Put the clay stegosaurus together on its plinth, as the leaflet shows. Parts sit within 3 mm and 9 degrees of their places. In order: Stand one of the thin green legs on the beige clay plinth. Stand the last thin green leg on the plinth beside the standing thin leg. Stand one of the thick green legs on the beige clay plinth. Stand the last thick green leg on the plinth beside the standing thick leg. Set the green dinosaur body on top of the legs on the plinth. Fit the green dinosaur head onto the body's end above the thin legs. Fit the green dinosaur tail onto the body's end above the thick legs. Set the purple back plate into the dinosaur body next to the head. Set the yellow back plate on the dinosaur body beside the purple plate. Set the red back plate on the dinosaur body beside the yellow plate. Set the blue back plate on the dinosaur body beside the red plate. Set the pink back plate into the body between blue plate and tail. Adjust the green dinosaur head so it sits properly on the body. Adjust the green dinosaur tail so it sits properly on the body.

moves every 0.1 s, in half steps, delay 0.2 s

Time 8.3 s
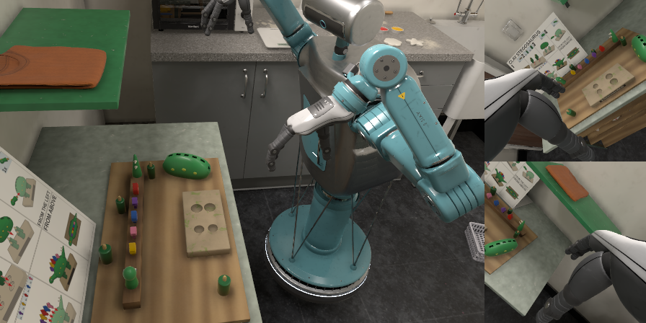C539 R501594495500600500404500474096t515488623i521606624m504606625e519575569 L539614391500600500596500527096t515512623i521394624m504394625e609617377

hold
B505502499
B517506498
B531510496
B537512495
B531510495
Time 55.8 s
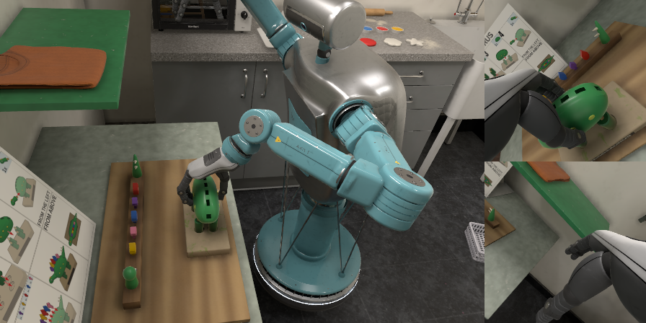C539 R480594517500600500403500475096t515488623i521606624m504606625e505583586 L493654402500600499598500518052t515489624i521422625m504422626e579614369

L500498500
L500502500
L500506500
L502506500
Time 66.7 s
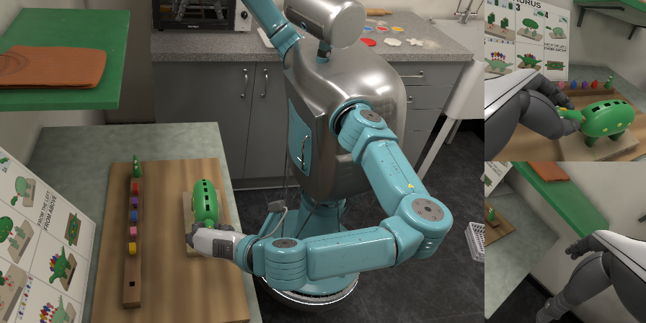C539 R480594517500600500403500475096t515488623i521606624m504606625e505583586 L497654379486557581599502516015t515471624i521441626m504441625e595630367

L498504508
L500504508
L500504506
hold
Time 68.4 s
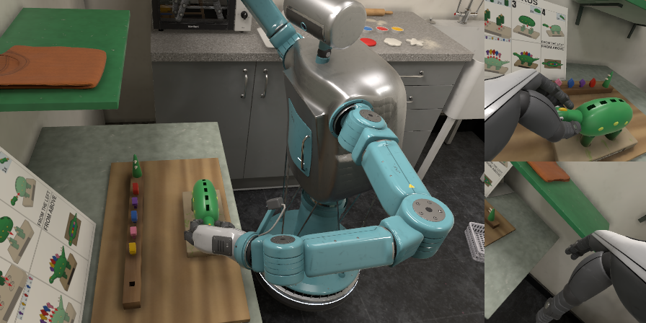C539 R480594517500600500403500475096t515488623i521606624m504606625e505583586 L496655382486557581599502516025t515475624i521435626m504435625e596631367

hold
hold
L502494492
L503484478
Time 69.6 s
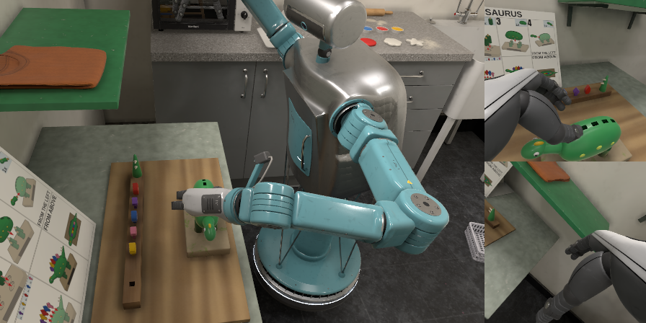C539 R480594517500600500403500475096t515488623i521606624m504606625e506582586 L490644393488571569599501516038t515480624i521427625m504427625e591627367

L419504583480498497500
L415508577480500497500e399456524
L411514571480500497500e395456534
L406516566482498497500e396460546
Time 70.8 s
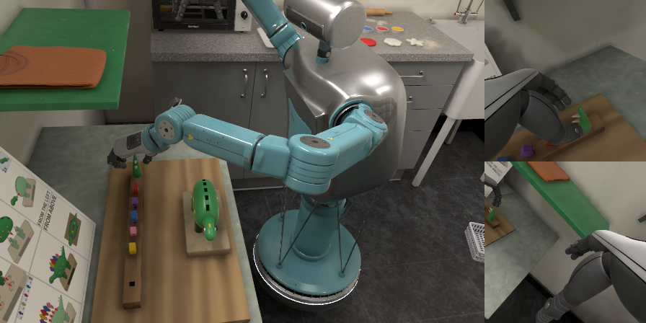C539 R480594517500600500403500475096t515488623i521606624m504606625e506582586 L448656430493591542599500516038t515480624i521427625m504427625e542611384

L500510504t500494500i500504500m500504500
L498520510
L497536516i500504500m500504500
L497544520t500496500i500504500m500504500
L497538518t500496500i500504500m500504500
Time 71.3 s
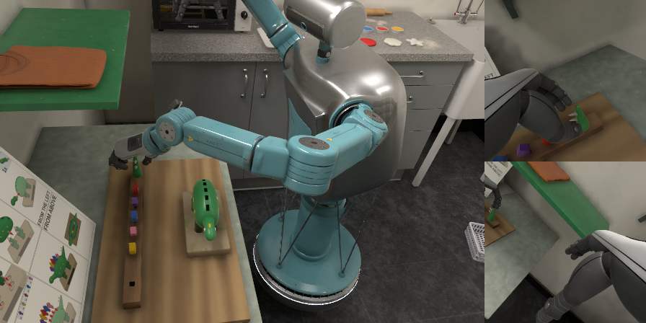C539 R480594517500600500403500475096t515488623i521606624m504606625e506582586 L448658432493591542599500516031t515476624i521429625m504430625e542612384

L498526512t500496500i500504500m500504500
L500514506t500496500i500504500m500504500
Lt500496500i500504500m500504500
Lt500496500i500504500m500504500
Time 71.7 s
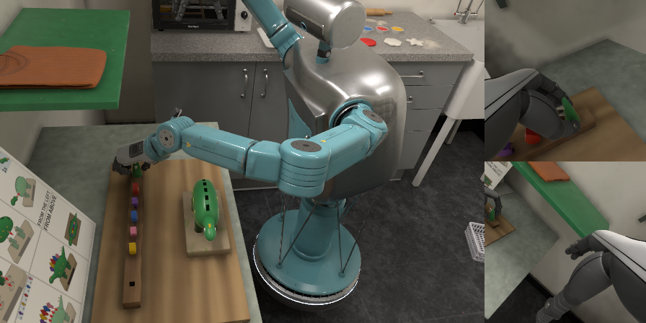C539 R480594517500600500403500475096t515488623i521606624m504606625e506582586 L447665435493591542599500516022t515471624i521434625m504434625e539615385

Lt500501500i500504500m499500500
Lt500499500i500499500m499500500
Lt500492498i500503499m500502499
Lt501486496i500506498m501504499
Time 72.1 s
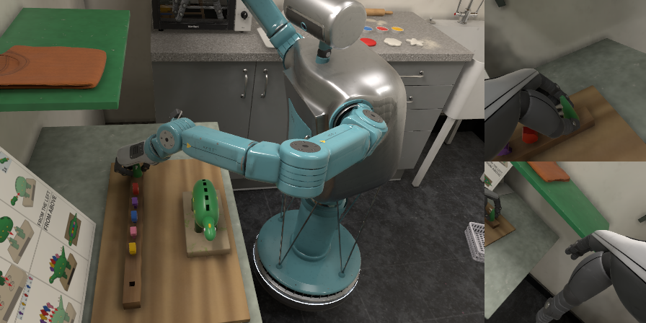C539 R480594517500600500403500475096t515488623i521606624m504606625e506582586 L447666435493591542599500516017t515470625i521438625m504437625e539615385

Lt501489497
Lm500505498
Li499507498
hold
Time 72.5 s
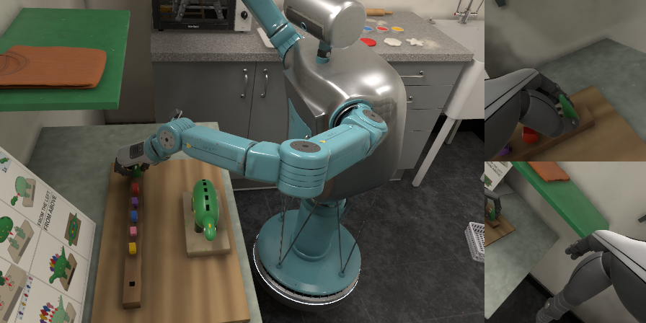C539 R480594517500600500403500475096t515488623i521606624m504606625e506582586 L447666435493591542599500516014t516467624i521438625m504437625e539615385

L498492500
L498474500e502482504
L506458500494500500500
L518452501484500499500
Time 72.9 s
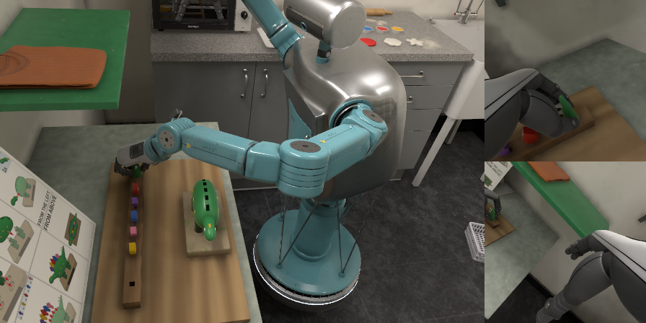C539 R480594517500600500403500475096t515488623i521606624m504606625e506582586 L447665435493591542599500516014t516467624i521438625m504438625e539615385

L530460501474500495500
L538476501468500493500
L542488500464502491500t500489497
L544494500462502491500t500488496i500508497
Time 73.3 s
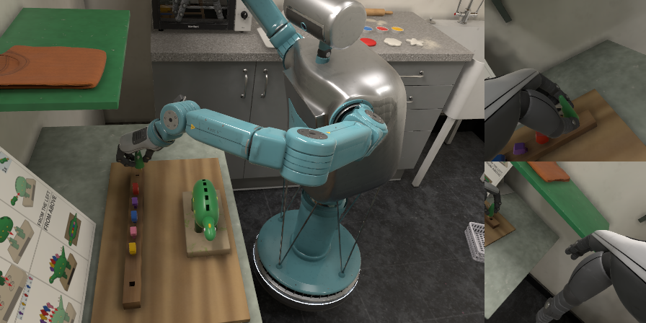C539 R480594517500600500403500475096t515488623i521606624m504606625e506582586 L450657435494595532599501516014t516467624i521438625m504438625e541608387

L544494502462500493500t501486495i500509497m501505498e507456520
L544494502462500493500t501485495e503458524
L544494502462502491500e501458528
L544496500464502491500
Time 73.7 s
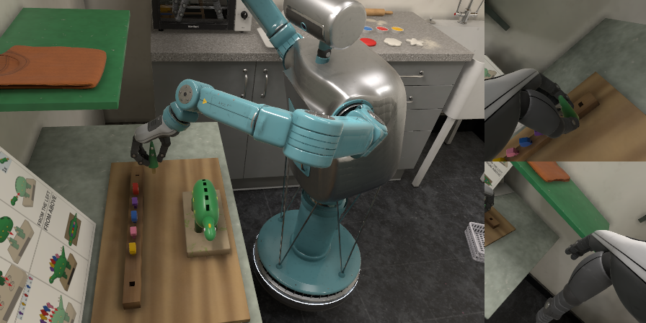C539 R480594517500600500403500475096t515488623i521606624m504606625e506583586 L460655434499600506599500516014t516467624i521439625m504438625e542599390

L544496500464500491500
L544496500462500491500t501487496i499508498
L542496502462502491500t501486495i499509497m500506498
L542496502462502491500t501488497i499507498m500505499e489480530
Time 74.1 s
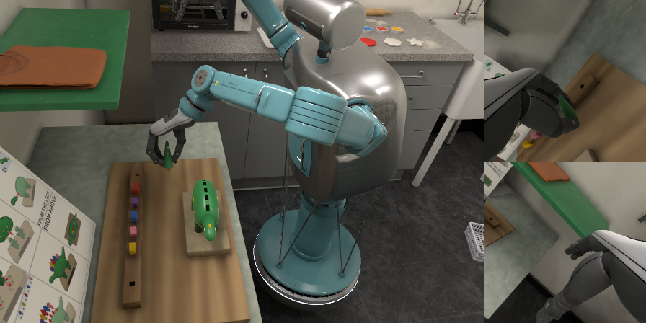C539 R480594517500600500403500475096t515488623i521606624m504606625e506583586 L469654433504598479599499515014t516467624i522439625m504438625e542591396

L544498500462500493500t501487496i499508497m500505498e485488529
L544498500464500493500t501488496
L542498502464500491500t501486496
L542498502464500491500t501485495i500509497m500505498
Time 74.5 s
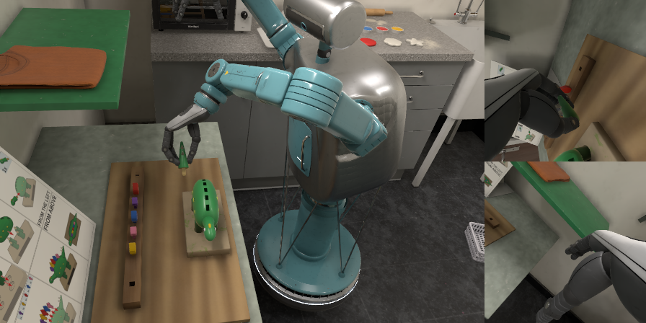C539 R480594517500600500403500475096t515488623i521606624m504606625e506582586 L479653432509587452599498515014t516467624i521439625m504438625e540587402

L536502495470500495500t501488496i500507498
L525506483482500497500t500490497i500506498m500504498
L513508481492500496500
L506504490
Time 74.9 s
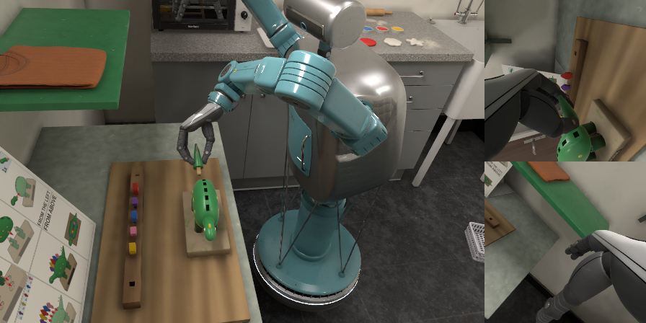C539 R480594517500600500403500475096t515488623i521606624m504606625e506582586 L487652431512572432599498515014t516467624i521439625m504438625e538583410

Lm501504499
hold
hold
hold
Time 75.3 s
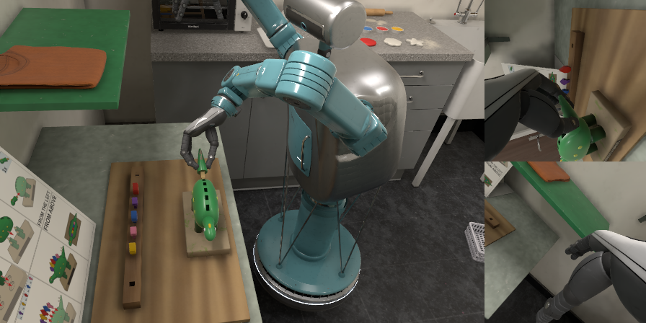C539 R480594517500600500403500475096t515488623i521606624m504606625e506582586 L489653428513569429599497515014t516467624i521439625m504438625e538583409

L498500498500502502500
hold
L500500498500502502500
L500500498500502504500
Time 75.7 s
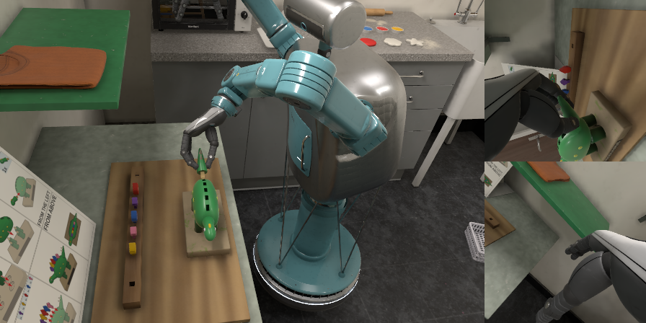C539 R480594517500600500403500475096t515488623i521606624m504606625e506582586 L489653428512570429599497515014t516467624i521438625m504438625e538583409

L500502496500502504500
L500502494500502502500
L502502492
L502502492
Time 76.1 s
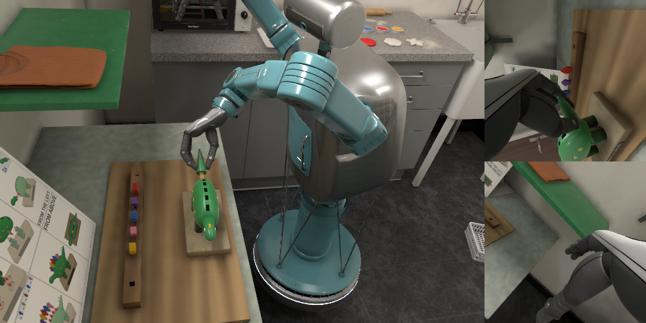C539 R480594517500600500403500475096t515488623i521606624m504606625e506582586 L489653428510570429599500513014t516467624i521438625m504438625e539583408

L502504492
L502504490e501510486
L504506488e501514480
L500500500t501488497i499507498m500505498e500496504
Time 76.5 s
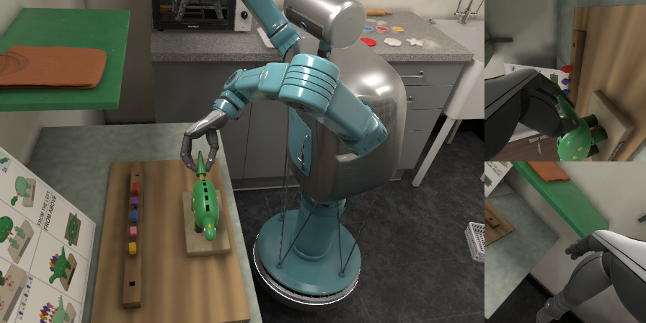C539 R480594517500600500403500475096t515488623i521606624m504606625e506582586 L489653426509570429599500513014t516467624i521438625m504438625e539583407

hold
hold
hold
hold
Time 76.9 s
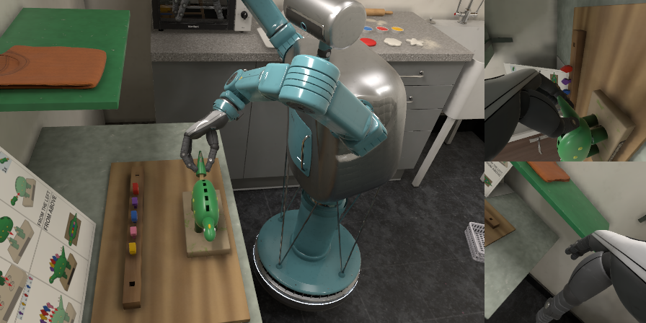C539 R480594517500600500403500475096t515488623i521606624m504606625e506582586 L489653426509570429599500513014t516467624i521438625m504438625e539584407

hold
L500500500t501486495i500509497m500506497
L500498504
Lt501488496i499508498m500505498
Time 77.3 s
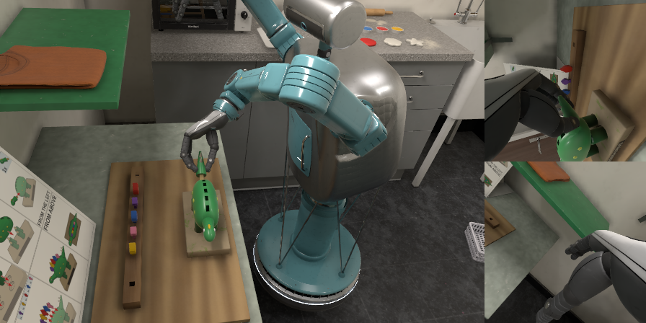C539 R480594517500600500403500475096t515488623i521606624m504606625e506582586 L489653426509570429599500513014t516467624i521438625m504438625e539584407

L500498500t500491497i499506498
L502500494
L502504490m501504499
L502504490
